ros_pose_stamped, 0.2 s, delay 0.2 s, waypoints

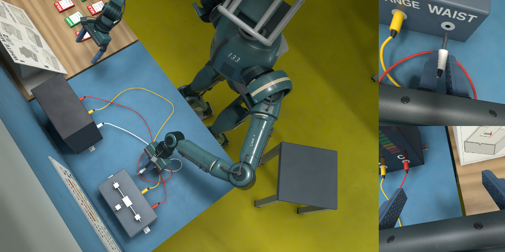R 585 -294 985, 68 15 -72, 21 -98 0, 110. L 549 242 857, 69 15 -71, 21 -98 -1, 12. Base. Camera 613 500 2227, -22 -25 -94, -90 41 10
right_pose: {position: {x: 0.5854, y: -0.2939, z: 0.9855}, orientation: {x: -0.922, y: -0.098, z: -0.373, w: 0.041}}
right_gripper: {position: 0.1100}
left_pose: {position: {x: 0.5493, y: 0.2418, z: 0.8565}, orientation: {x: -0.920, y: -0.095, z: -0.377, w: 0.045}}
left_gripper: {position: 0.0125}
base: {forward: 0.0000, left: 0.0000, turn_left: 0.000}

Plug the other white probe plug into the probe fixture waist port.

right_pose: {position: {x: 0.5853, y: -0.2939, z: 0.9854}, orientation: {x: -0.922, y: -0.098, z: -0.372, w: 0.044}}
left_pose: {position: {x: 0.5628, y: 0.2444, z: 0.8559}, orientation: {x: -0.921, y: -0.093, z: -0.376, w: 0.044}}
left_gripper: {position: 0.0000}
base: {forward: -0.0003, left: -0.0002, turn_left: 0.000}
